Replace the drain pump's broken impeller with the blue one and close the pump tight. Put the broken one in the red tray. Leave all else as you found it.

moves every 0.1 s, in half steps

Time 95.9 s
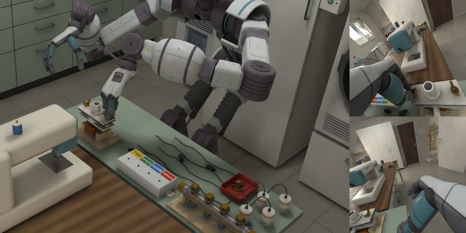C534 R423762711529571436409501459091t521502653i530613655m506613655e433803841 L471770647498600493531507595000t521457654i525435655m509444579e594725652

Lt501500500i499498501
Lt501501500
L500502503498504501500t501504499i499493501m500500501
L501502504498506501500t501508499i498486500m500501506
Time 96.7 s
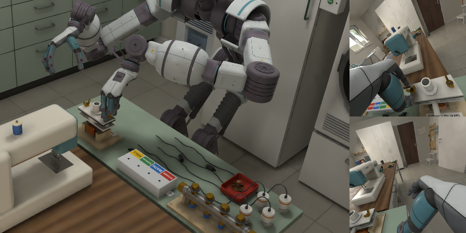C534 R423762711529571436409501459091t521502653i530613655m506613655e433803841 L471770649495599489542512590022t521471653i522413654m509444587e599726652

L503506510492524506500t500510500i499494500m500500503
L505506509491526505500t500511500i499492500
L505506512490526506500t500510500i499491500m500500502e540504500
L505506509491524508500t500506500m500501502
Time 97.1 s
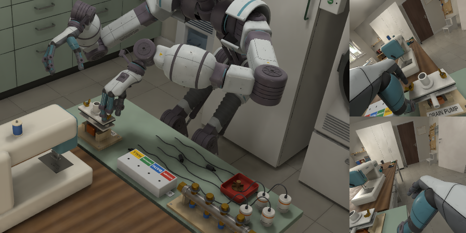C534 R423762711529571436409501459091t521502653i530613655m506613655e433803841 L472772651489598484557520580039t521484653i521405654m509444590e606728652

L502504509492520506500t500501500i500497500m500502503
L502504506495518504500
L501502504497514503500t500497500
L501502504497508503500t500497500
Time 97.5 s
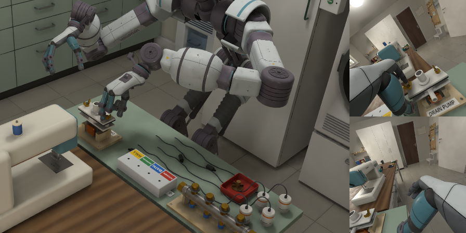C534 R423762711529571436409501459091t521502653i530613655m506613655e433803841 L472772652484597482565524572041t521485653i521402654m509446593e612729652

L498502523
L495502541
L501500547
L511500538e500494500
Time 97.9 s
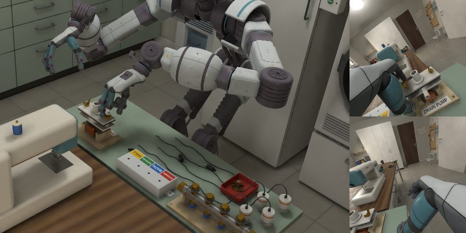C534 R423762711529571436409501459091t521502653i530613655m506613655e433803841 L472773658482597481567526570040t521482653i521399654m509446593e611730652

L523500527
L531500515i501505500
L536502499i500506500
L531502481i500506500
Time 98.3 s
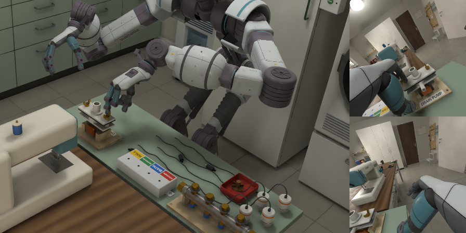C534 R423762711529571436409501459091t521502653i530613655m506613655e433803841 L476773662482597481567526570039t521482653i522400655m509446593e615729652

L520500468
L509500458
L493500458i499499500e503494500
L483502465500500500500i498497500
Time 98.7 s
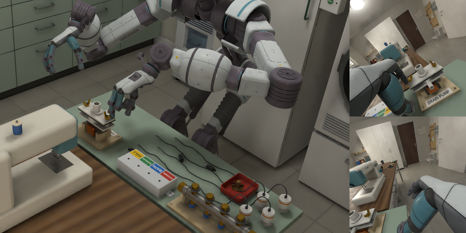C534 R423761711529571436409500459091t521502653i530613655m506613655e433803841 L479773655482597481567526570035t521482653i522407654m509446593e619729653

L473502478i498495500
L468502493i498494500
L468502512i499494500
L474500525i499495500
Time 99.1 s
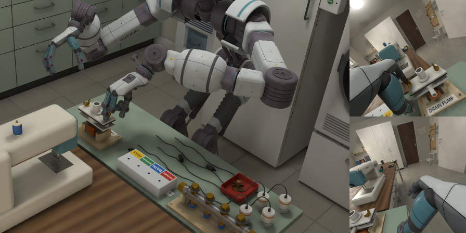C534 R423762710529571436409501459091t521502653i530613655m506613655e433803841 L474773653482597481567526570037t521482653i521403655m509446593e614730652

L485500534
L497500539
L511500538i500502500e500494500
L523500530i501504500
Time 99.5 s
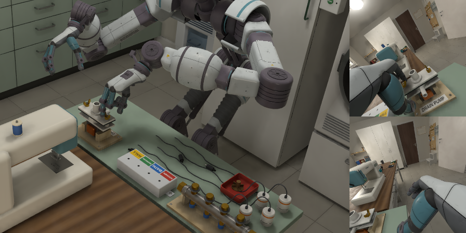C534 R423762711529571436409501459091t521502653i530613655m506613655e433803841 L472773660482597481567526570041t521482653i520396655m509446593e611730652

L531498515i501506500
L536500499i501507500
L530500480i500507500
L522502468i499505500
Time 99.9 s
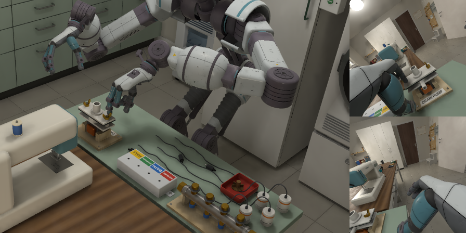C534 R423761711529571436409501459091t521502653i530613655m506613655e433804841 L478773661482597481567526569038t521482653i522402655m509446593e617730652

L507500459i499503500
L493500458i499500500e506494500
L481500466i499497500
L474502475i499495500
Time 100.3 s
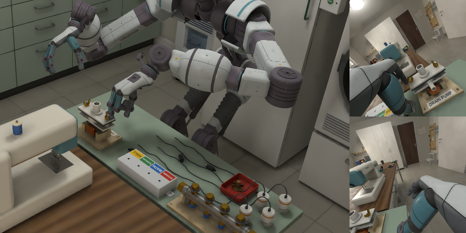C534 R423761711529571436409500459091t521502653i530613655m506613655e433803841 L479773654482597481567526569035t521482653i522408655m509446593e619729652

L481502487i499494500
L490502495i499494500
hold
Li499496500
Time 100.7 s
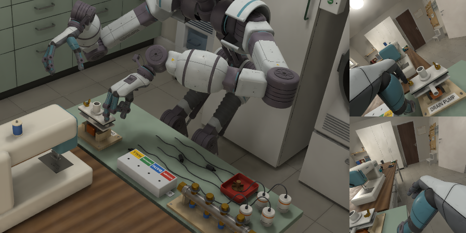C534 R423762711529571436409501459091t521502653i530613655m506613655e433803841 L476773652482597481567526570038t521482653i521402655m509446593e616729652

Li500497500
L497500503
L488500508i500499500
L477500517i501500500
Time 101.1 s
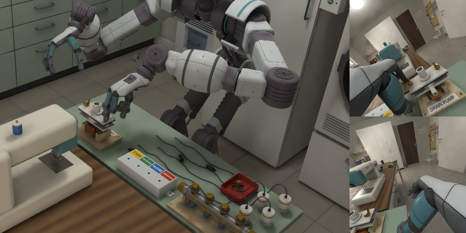C534 R423761711529571436409501459091t521502653i530613655m506613655e433803841 L475773652482597481567526570039t521482653i521399655m509446593e615730652

L475500526i501501500
L483500536
L498500538i501502500e489494499
L511500535i501503500
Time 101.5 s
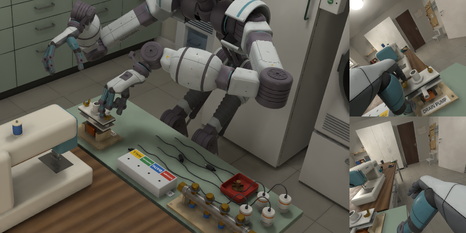C534 R423762711529571436409501459091t521502653i530613655m506613655e433803841 L472773658482597481567526570040t521482653i521398655m509446593e611730652

L523500527i501505500
L531500515i501506500
L534500497
L530500483i500505499
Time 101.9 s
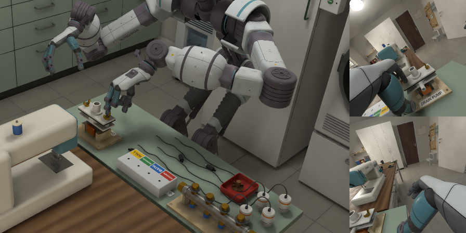C534 R423762711529571436409501459091t521502653i530613655m506613655e433803841 L476773662482596481567526569039t521482653i522401655m509446593e615730652

L521500469i499504499
L507500459
L493500458i498499500e506494500
L482502463i498496501
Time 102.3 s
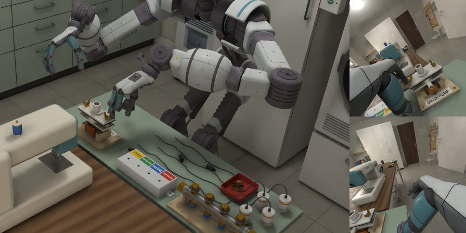C534 R423761711529571436409500459091t521502653i530613655m506613655e433803841 L479773655482597481567526569035t521482653i522408654m509446593e619730653

L473502478
L468502493i499494501
L468500512i499495500
L474500525
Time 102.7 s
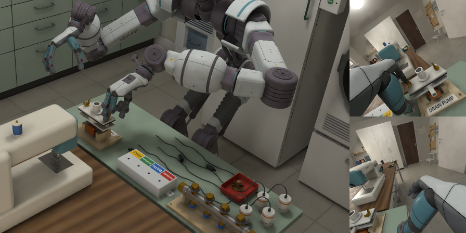C534 R423762710529571436409501459091t521502653i530613655m506613655e433803841 L474773653483597481567526570037t521482653i521402655m509446593e614730652

L486498533502508499500i500497500
L499498535503516497500i500499500
L516496531505520496500e525488502
L528496523505520496500i501504500
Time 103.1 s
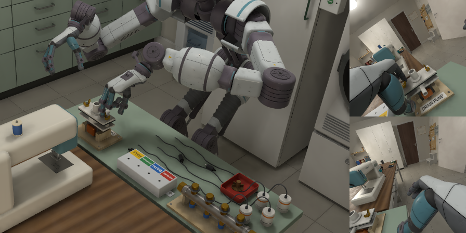C534 R423762711529571436409501459091t521502653i530613655m506613655e433803841 L472773659483597484572524566040t521482653i520397655m509446593e614729652

L536496509505520496500i501506500
L540496492505518493500i501507500
L535498476505518493500i500507500
L524498461503518495500i500506500
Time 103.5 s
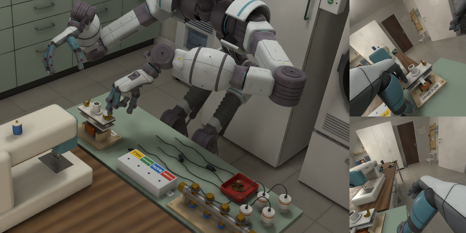C534 R423761711529571436409501459091t521502653i530613655m506613655e433804841 L480773659485598489582519554038t521482653i522401655m509446593e623728653

L509498453505518496500
L495498451506518495500e504488502
L481498456503518495500i499498500
L473498465503518495500
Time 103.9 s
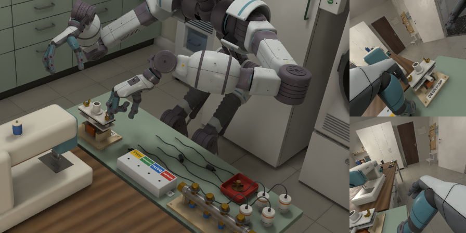C534 R423761711529571436409500459091t521502653i530613655m506613655e433803841 L480772651487599494589514543035t521482653i522408655m509446593e626726654

L469500482502518493500i498495500
L469498498502518493500i499493500
L476498515502518493500i499493500
L487498524503520495500
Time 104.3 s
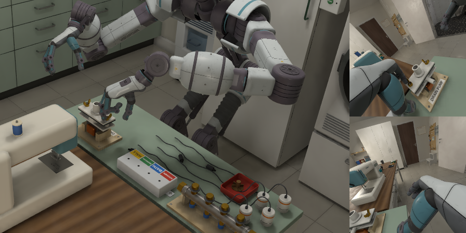C534 R423762710529571436409501459091t521502653i530613655m506613655e433803841 L475772650491600497595509531037t521482653i521403655m509446593e619725653

L500498521500526497500i500496500
L509498513500534500500
L515500505500538500500i500501500e514502501
L518500500502538499500i501503500
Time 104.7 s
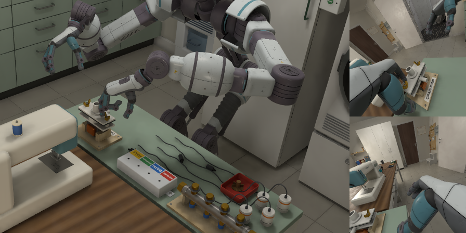C534 R423762711529571436409501459091t521502653i530613655m506613655e433803841 L476772653492600498599508510040t521482653i520396655m509446593e620726653

L520500496502538499500i501505500
L522500492502538499500i501507500
L522500486502538499500i502509500
L521500482502536499500i502512500
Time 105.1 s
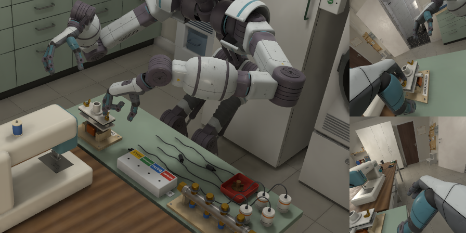C534 R423762711529571436409501459091t521502653i530613655m506613655e433804841 L479772652493600501598507483043t521482653i520392654m509446593e621728653

L518498484500524500500i502515500e497504500
L517494489i502518499
L516486491i503521499
L513476491i503524499
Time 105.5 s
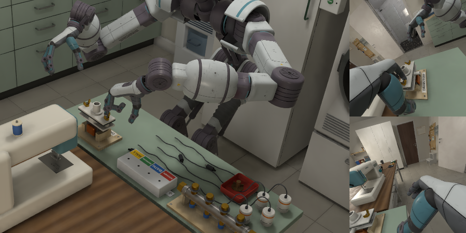C534 R422762711529571436409501459091t521502653i530613655m506613655e433804841 L481771650493600502596507472044t521482653i521390654m509446593e620729653

L512458492i502526498
L510446494i501528498
L510460494i501524497
Li499496501
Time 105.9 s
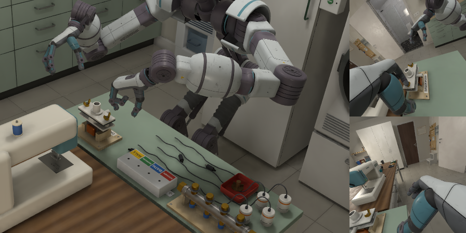C534 R424761710529571436409500459091t521502653i530613655m506613655e433804841 L483763649493600501596508473030t521482653i523417652m509446593e621727653

Li498487502
L497502500i498486502
hold
Li500497500
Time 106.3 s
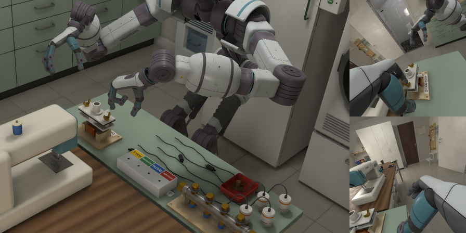C534 R423762711529571436409501459091t521502653i530613655m506613655e433804841 L482763649493600502596507473037t521482653i521403654m509446593e621727653

L503500497503498500500t500502500i500497500
L506500495506492500500t500505500i500494500
L512500490508484503500t500508500i500492500
L518498484514478507500t500510500i500490500e541500507
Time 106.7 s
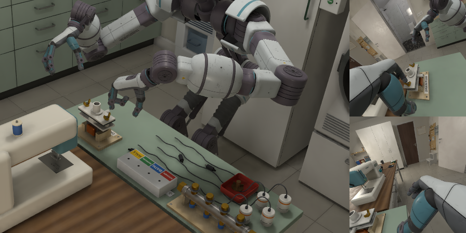C534 R423762711529571436409501459091t521502653i530613655m506613655e433804841 L483763648492600504597509478044t521486653i521397654m509446593e623727653

L524498482518472509500t500511500i500490500
L524498479519468507500
L526502478519468507500
L526500478519468507500
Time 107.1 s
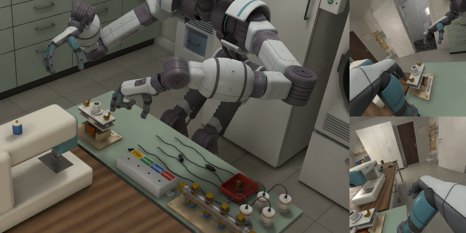C534 R423762711529571436409501459091t521502653i530613655m506613655e433803841 L488763644485598515599515501060t521497653i521387654m509446593e632728655

L527498479519468507500
L527498479518466509500
L527500482518466509500
L527500482521468509500e548498517
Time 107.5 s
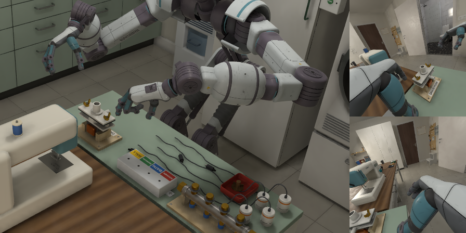C534 R423762711529571436409501459091t521502653i530613655m506613655e433803841 L492762641476595522595518524060t521497653i521387654m509446593e642729658

L527500479521468509500
L527500479519468507500
L526500481518468509500
L527500482518468509500
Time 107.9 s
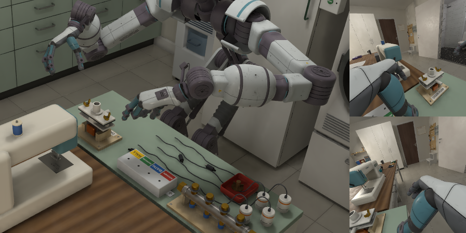C534 R423762711529571436409501459091t521502653i530613655m506613655e433804841 L498762637464589529585518550060t521497653i521387654m509446593e651729661

L528502481519468507500
L528502481519468507500
L526502481519466507500
L527500482519466507500
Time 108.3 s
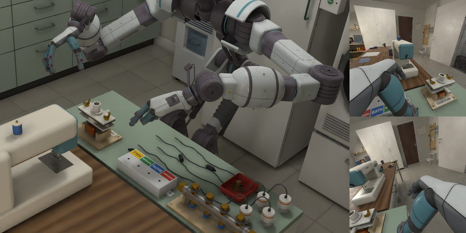C534 R423762711529571436409501459091t521502653i530613655m506613655e433804841 L502762633454583531572515568060t521497653i521387654m509446593e659729665

L527500482519468507500
L527500482519468507500
L525500484519468507500
L524500485516470507500e526494515
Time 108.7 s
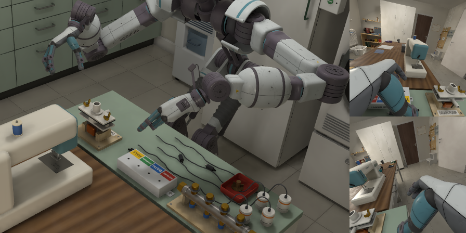C534 R423762711529571436409501459091t521502653i530613655m506613655e433804841 L508761629441575529550506586060t521497653i521387654m509446593e665730668

L519502489512474505500
L515500490511482504500
L508502494507490502500
hold
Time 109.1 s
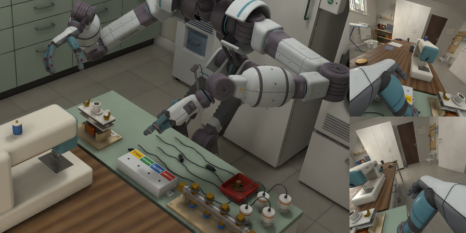C534 R423762711529571436409501459091t521502653i530613655m506613655e433803841 L511761627435571527538500593060t521497653i521387654m509446593e668729670

L500500500500498500500
hold
hold
hold
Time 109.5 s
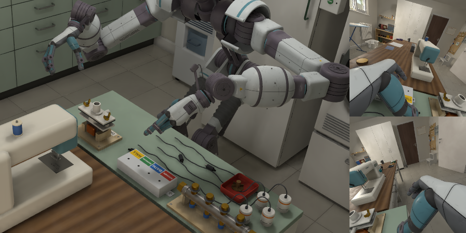C534 R423762711529571436409501459091t521502653i530613655m506613655e433803841 L511761627434571526537500593060t521497653i521387654m509446593e668729670

hold
hold
hold
hold
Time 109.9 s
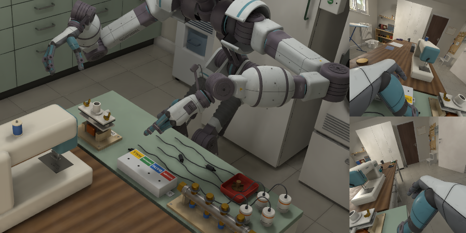C534 R423762711529571436409501459091t521502653i530613655m506613655e433803841 L511761627434571526537500593060t521497653i521387654m509446593e668729670

hold
hold
hold
hold
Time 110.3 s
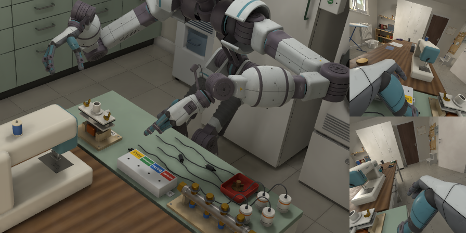C534 R423762711529571436409501459091t521502653i530613655m506613655e433803841 L511761627434571526537500593060t521497653i521387654m509446593e668729670

done
